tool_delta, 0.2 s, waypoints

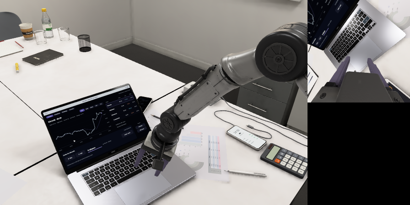R -15 588 576, -29 93 25, 91 34 -22, 55. Camera 694, 0 53 85, 100 -1 0

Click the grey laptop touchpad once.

R493513456500500499525
